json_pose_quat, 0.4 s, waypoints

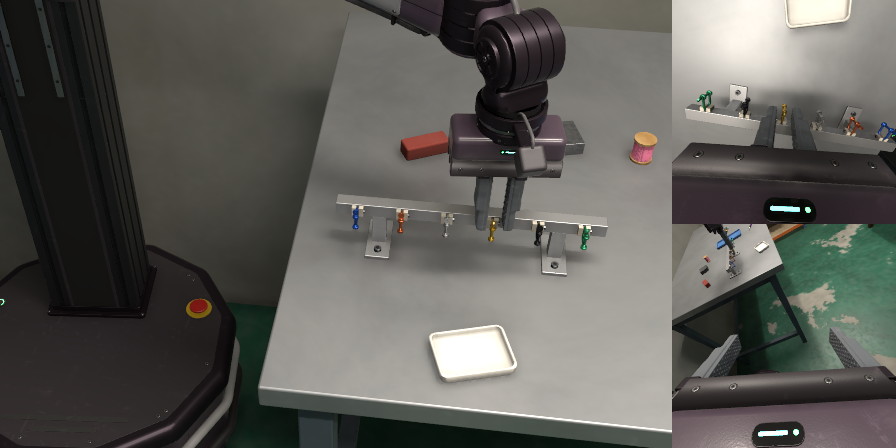R 432 -80 179, 9 85 -52, 92 -27 -28, 110. L 338 629 77, 0 0 -100, 1 -100 0, 18. Camera 1098 487 754, -74 -3 -67, -4 100 0
{"right": {"position": [0.432, -0.080, 0.179], "rotation": [0.384, -0.734, -0.468, -0.307], "gripper": 0.110}, "left": {"position": [0.338, 0.629, 0.077], "rotation": [0.000, -1.000, -0.007, -0.002], "gripper": 0.018}}

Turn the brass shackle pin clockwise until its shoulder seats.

{"right": {"rotation": [0.384, -0.734, -0.468, -0.308]}, "left": {"position": [0.339, 0.629, 0.078], "rotation": [0.000, -1.000, -0.007, -0.001], "gripper": 0.011}}
